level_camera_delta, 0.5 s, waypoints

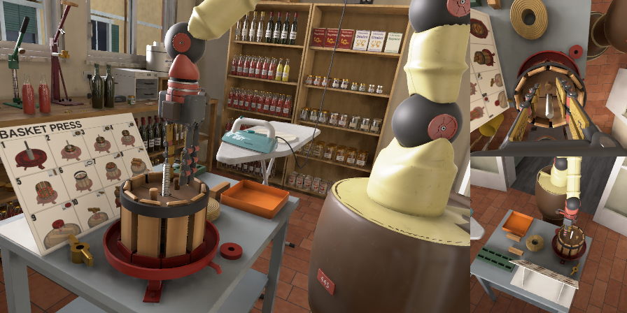R -104 249 664, 0 100 0, 89 0 -45, 36. Base. Camera 460, 3 29 96, 99 -11 0

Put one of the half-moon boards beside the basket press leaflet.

R500518500500500500500 B500500500
